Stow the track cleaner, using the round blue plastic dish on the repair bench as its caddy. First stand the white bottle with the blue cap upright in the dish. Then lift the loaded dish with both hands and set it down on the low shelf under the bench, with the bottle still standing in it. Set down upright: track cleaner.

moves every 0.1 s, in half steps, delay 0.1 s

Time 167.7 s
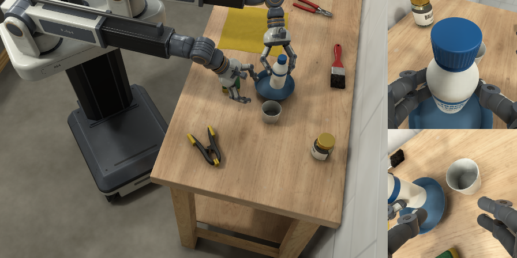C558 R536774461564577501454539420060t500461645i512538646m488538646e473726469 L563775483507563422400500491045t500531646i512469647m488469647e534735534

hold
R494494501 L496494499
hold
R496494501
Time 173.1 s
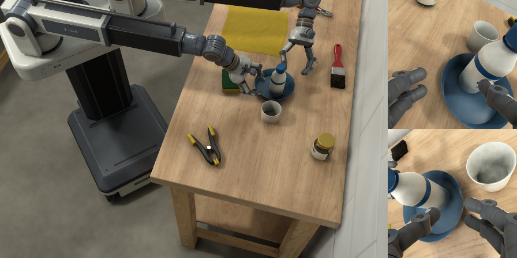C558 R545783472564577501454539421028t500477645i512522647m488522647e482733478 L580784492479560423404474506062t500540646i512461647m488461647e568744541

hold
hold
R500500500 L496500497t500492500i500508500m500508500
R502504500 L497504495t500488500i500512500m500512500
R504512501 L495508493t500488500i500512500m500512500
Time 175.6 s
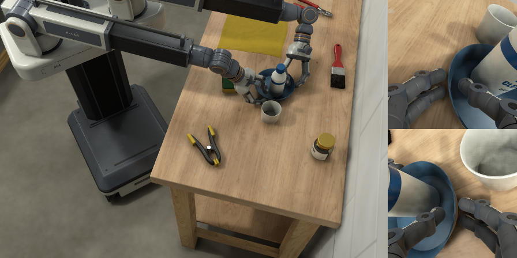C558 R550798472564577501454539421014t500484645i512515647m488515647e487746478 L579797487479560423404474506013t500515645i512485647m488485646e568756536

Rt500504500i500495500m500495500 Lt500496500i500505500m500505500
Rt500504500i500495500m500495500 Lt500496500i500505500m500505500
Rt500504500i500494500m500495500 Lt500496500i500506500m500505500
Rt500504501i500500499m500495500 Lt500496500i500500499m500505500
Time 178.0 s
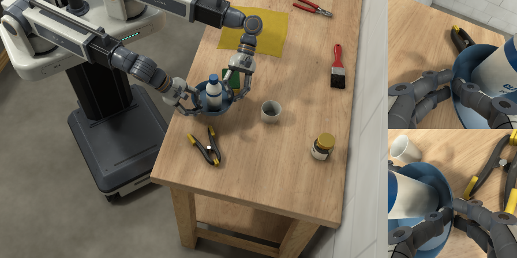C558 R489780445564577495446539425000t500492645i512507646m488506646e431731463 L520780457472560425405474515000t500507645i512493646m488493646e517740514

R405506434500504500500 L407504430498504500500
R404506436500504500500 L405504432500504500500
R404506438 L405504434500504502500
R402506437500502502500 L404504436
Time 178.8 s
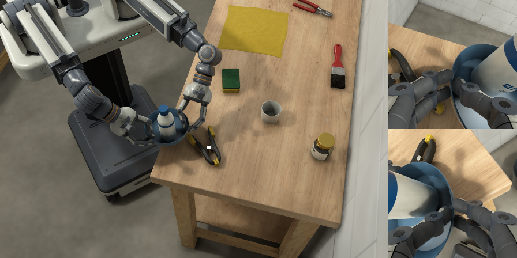C558 R450783419564577492443540428000t500492645i512507646m488506646e399734445 L482783429468560427405474519000t500507645i512493646m488493646e486742493

R396512451 L396510451
R396516452 L395514454
R395522456 L395520458
R397526459500498502500 L397526461500498502500
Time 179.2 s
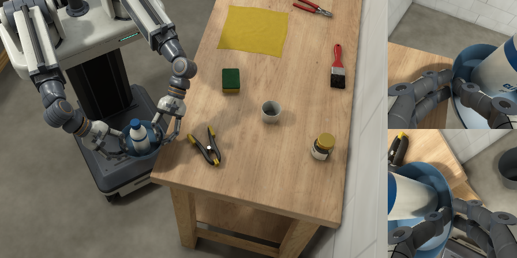C558 R429786408563577491443539428000t500492645i512506646m488506646e383736438 L460786419468560426406474520000t500507645i512493646m488493646e469744485

R397532461 L396534465
R400540465500496500500 L397538471500496500500
R405544472500496500500 L404542478500496500500
R414546477500496502500 L413544485500496500500
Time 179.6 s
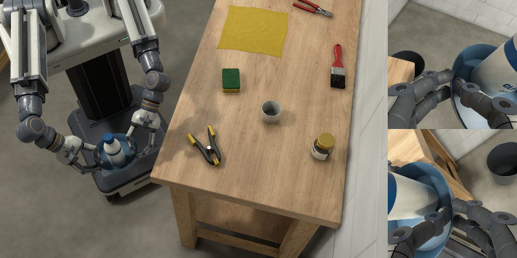C558 R408794400564577493444540427000t500492645i512506646m488506646e367741430 L439793411470560426405474518000t500507645i512493646m488493646e452749480

R429540486500496502500 L428542492500496500500
R445534492500496502500 L444534498
R462522498 L462522500500498502500
R478512501500498502500 L477512503
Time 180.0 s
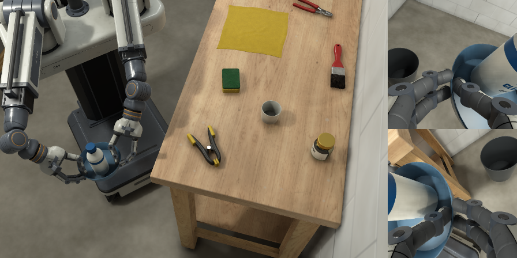C558 R395802397564577494446539426000t500492645i512506646m488506646e356748426 L426802409471560425405474516000t500507645i512493646m488493646e440756478

R490504501 L490504503
hold
hold
hold
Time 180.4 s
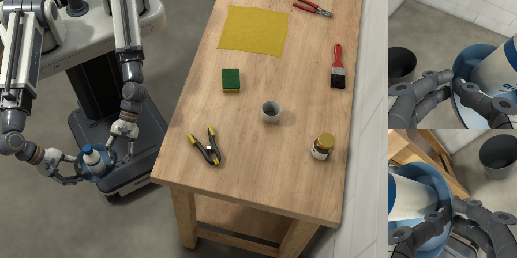C558 R393804397563577494446539425000t500492645i512506646m488506646e354750425 L423803409471560425405473515000t500507645i512493646m488493646e437758478

L502496502
hold
R504498503 L504496503
L506498503
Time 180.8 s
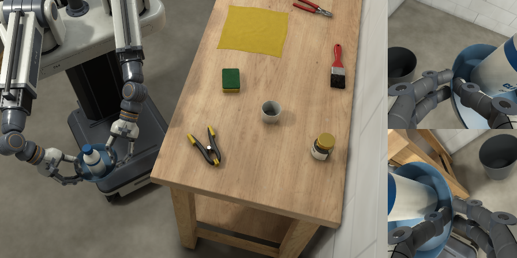C558 R393804397563577494446539425000t500492645i512506646m488506646e354750425 L424803409471560425405473515000t500507645i512493646m488493646e437758478

hold
R500496502
hold
hold
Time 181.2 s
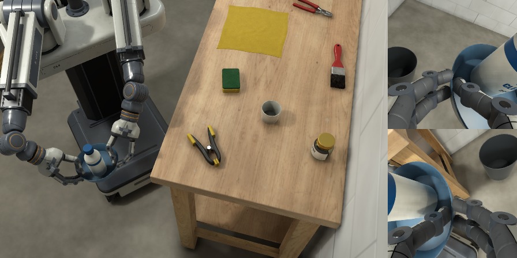C558 R393804397563577494446539425000t500492645i512506646m488506646e354750425 L424803409471560425405473515000t500507645i512493646m488493646e438758478

R500500502 L500500502
R500508502e498512498 L500508502e498510502
R500518502e498522498 L500518502e498520502
R500528502e498532498 L500528502e498530502
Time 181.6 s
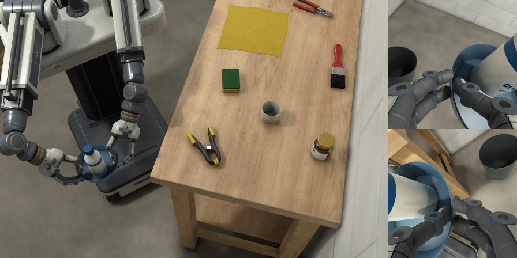C558 R393805397563577494446539425000t500492645i512506646m488506646e354751425 L424805409471560425405473515000t500507645i512493646m488493646e438759478

R500536502e498538498 L500536502e498538502
R500546502e498548498 L500546502e498546502
R500542502e498544498 L502542502e498542502
R500534502e498536498 L502534502e500536502
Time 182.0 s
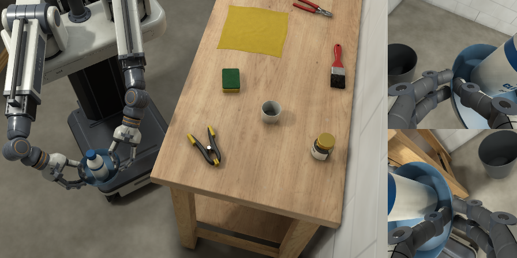C558 R393814397563577494446539425000t500492645i512506646m488506646e354759425 L424813409471560425405473515000t500507645i512493646m488493646e438767478

R500528502e498532498 L500528502e498532502
R500536502e498540498 L500536502e498538502
R500536500e498540498 L500538502e498540502
R500532500e498536498 L502532502e500536502
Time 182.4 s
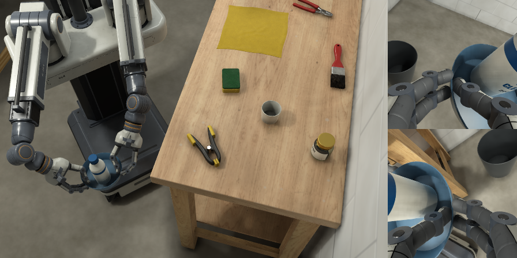C558 R393822398563577494446539425000t500492645i512506646m488506646e354766425 L424821409471560425405473515000t500507645i512493646m488493646e438774478

R500534502e498538498 L502534502e498538502
R500540502e498544498 L500540502e498542502
R500540502e498542498 L500540500e498542500
R500536502e498540498 L500536500e498540500
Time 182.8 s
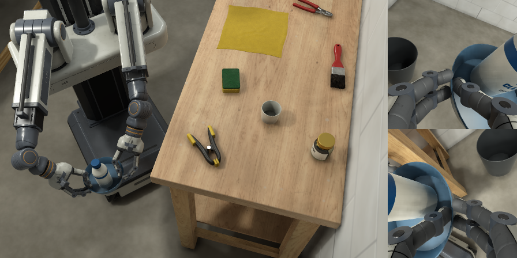C558 R393830397563577494446539425000t500492645i512506646m488506646e354775425 L424829410471560425405473515000t500507645i512493646m488493646e438783478

R500540502e498544498 L502540502e498542502
R500540500e498544498 L500540502e498542502
R500534500e498538498 L500534502e498538502
R500536502e498540498 L500536502e498540502
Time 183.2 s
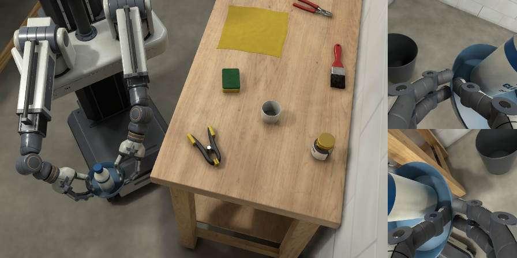C558 R393839397563577494446539425000t500492645i512506646m488506646e354783425 L424838409471560425405473515000t500507645i512493646m488493646e438791478

R500544502e498548498 L500544502e498546502
R500546502e498548498 L502546500e498548500
R500542502e498546498 L502544500e498546500
R500542502e498546498 L500542502e498546502
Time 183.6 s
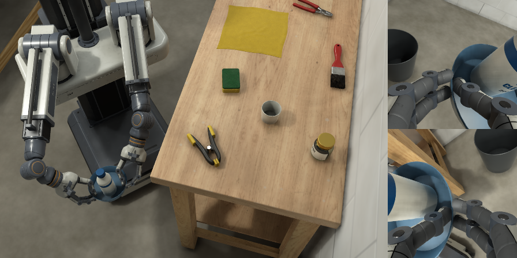C558 R393848397563577494446539425000t500492645i512506646m488506646e354793425 L424847409471560425405473515000t500507645i512493646m488493646e438800478

R500542500e498546498 L500542502e498546502
R500544500e498546498 L500544502e498546500
R500540502e498544498 L502542502e498544502
R500542502e498544498 L500542502e498544502
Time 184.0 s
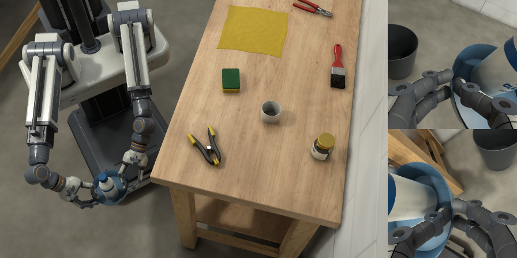C558 R393857397563577494446539425000t500492645i512506646m488506646e354802425 L424857409471560425405473515000t500507645i512493646m488493646e438810478

R500540502e498542498 L500540502e498542500
R500534500e498538498 L500534500e498538500
R500524502e498530498 L502524500e500530502
R500514502 L502514502
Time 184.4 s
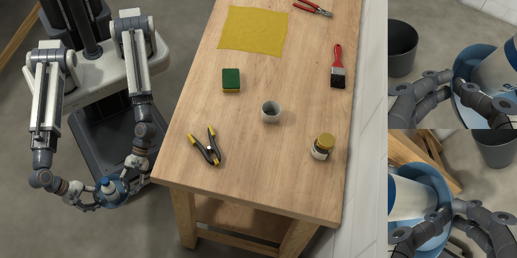C558 R393865397563577494446539425000t500492645i512506646m488506646e354811425 L424865409471560425405473515000t500507645i512493646m488493646e438819478

L500506502
hold
hold
hold
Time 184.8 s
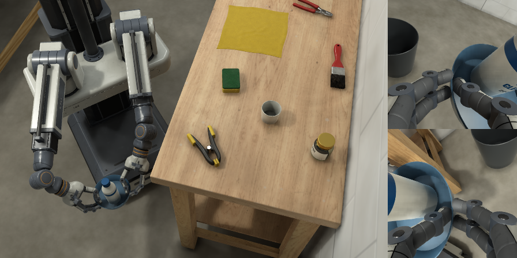C558 R393867397563577494446539425000t500492645i512506646m488506646e354813425 L424866409471560425405473515000t500507645i512493646m488493646e438821478

hold
R500500500e498504498 L500500502e498502502
R500506500e498510498 L500506502e498510502
R500516502e498520498 L500516502e498518502
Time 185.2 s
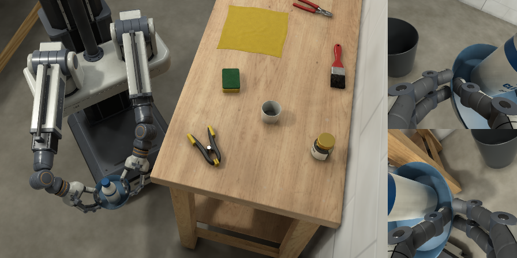C558 R393867397563577494446539425000t500492645i512506646m488506646e354813425 L424867410471560425405473515000t500507645i512493646m488493646e438821478

R500526502e498530498 L502526500e500528500
R500534502e498538498 L502534500e500536500
R500544500e498546498 L500544500e498546500
R500550500e499550496 L500550502e498550502
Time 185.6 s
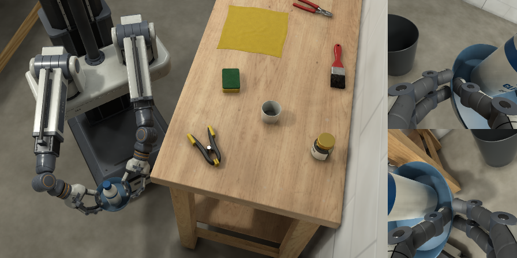C558 R393874398563577494446539425000t500492645i512506646m488506646e354819425 L424873409471560425405473515000t500507645i512493646m488493646e438827478

R500546502e498548498 L500546502e498546502
R500540502e498544498 L502540502e498542502
R500540502e498544498 L500540502e498544502
R500546500e498548498 L500546500e498548500
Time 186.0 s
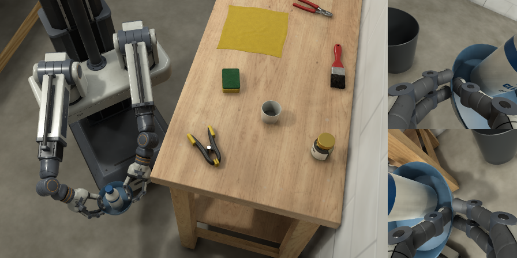C558 R393884398563577494446539425000t500492645i512506646m488506646e354828425 L424883410471560425405473515000t500507645i512493646m488493646e438836478

R500540500e498542498 L500540500e498542500
R500530500e498534498 L500532500e498536500
R500536502e498540498 L500538502e498540502
R500542502e498544498 L500542502e498544502
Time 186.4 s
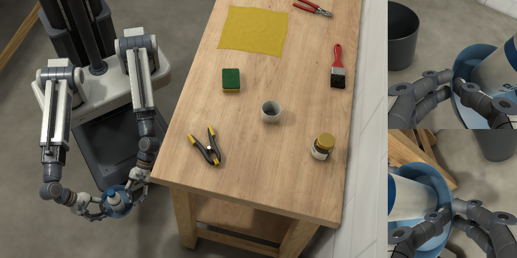C558 R393892397563577494446539425000t500492645i512506646m488506646e354837425 L424892409471560425405473515000t500507645i512493646m488493646e438845478

R500540502e498544498 L502540502e500542502
R500540500e498544498 L502540500e498544500
R500542500e498546498 L500542500e498546500
R500544500e498548498 L500544500t500487493i500511495m500510496e498546502
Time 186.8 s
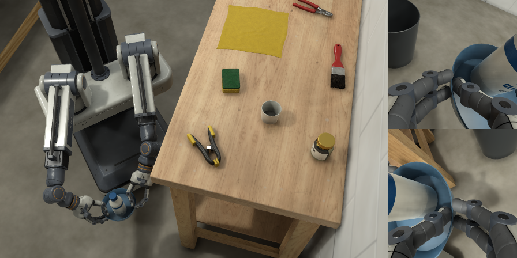C558 R393902397563577494446539425000t500492645i512506646m488506646e354846425 L424901409471560425405473515000t500507645i512493646m488493646e438854478

R500536502e498540498 L500536502e498540502
R500540502e498544498 L500540502e498542502
R500546502e498548498 L500546502e498548502
R500546500e498548498 L500546500e498548500
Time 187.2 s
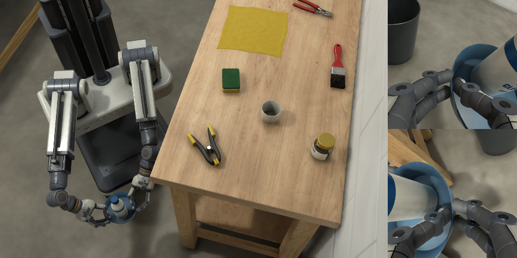C558 R393911398563577494446539425000t500492645i512506646m488506646e354855425 L424910410471560425405473515000t500507645i512493646m488493647e438863478

R500538500e498542498 L502538500e500542500
R500540500e498544498 L500540500e498544502
R500540502t500512494i500489494m500490495e498544498 L500540502e498542502
R500544502e498546498 L500544502e498546502
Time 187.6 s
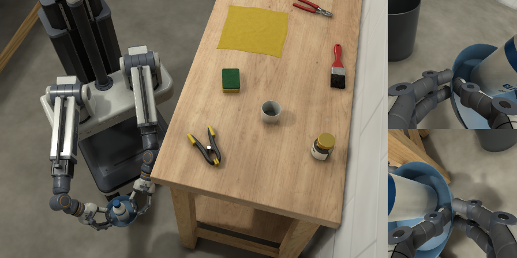C558 R393920397563577494446539425000t500492645i512506646m488506646e354865425 L424919409471560425405473515000t500507645i512493646m488493647e438873478

R500542502e498546498 L500542502e500544502
R500536500e498540498 L502536500e498540502
R500526500e498532498 L500526500e498530502
R500516500e498522498 L500518500e498522502
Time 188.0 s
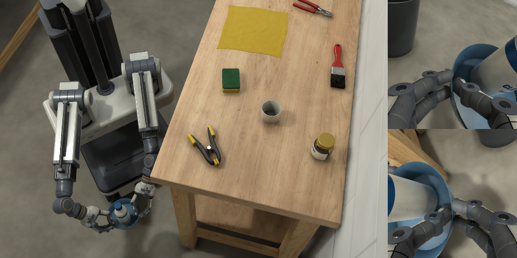C558 R393928397563577494446539425000t500492645i512506645m488506646e354874425 L424928410471560425405473515000t500507645i512494646m488493647e438882478

hold
hold
hold
R500500502
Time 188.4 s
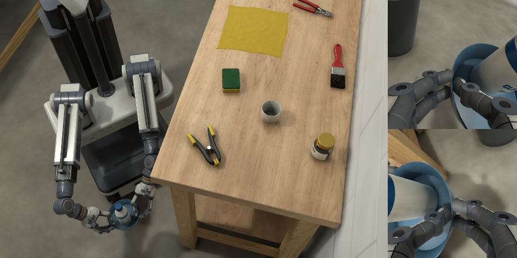C558 R393930397563577494446539425000t500492645i512506645m488506646e354876425 L424929409471560425405473515000t500507645i512493646m488493647e438884478

hold
hold
R504502503 L506502503
R509508505 L511508506
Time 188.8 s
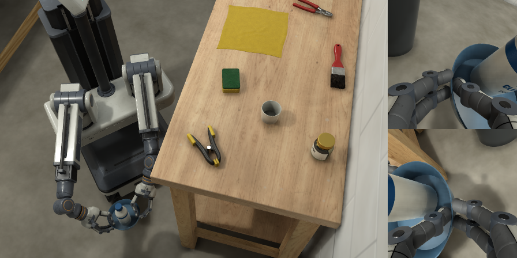C558 R393930398563577494446539425000t500492645i512506645m488506646e354876425 L424929410471560425405473515000t500507645i512494646m488493647e438884478

R520520513502500498500 L522520513500500498500
R531532521502502498500 L534530519502502498500
R546544533504502501500 L548542531504502501500
R558552547506502501500 L560552543506502501500
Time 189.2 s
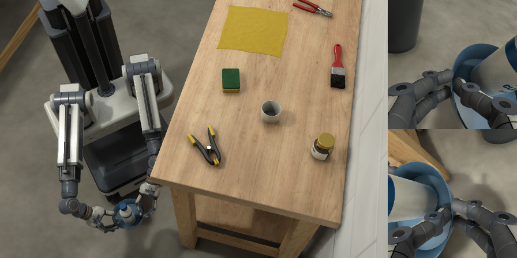C558 R398936401564577495446540426000t500492645i512506645m488506646e357880427 L429935412471561426405474516000t500507645i512494646m488493647e441887480

R568554558508502501500 L571554555508502501500
R576550564510502501500 L576550562510502501500
R581542566510502501500 L584540565512502502500
R587532567510500501500 L588530565512500502500
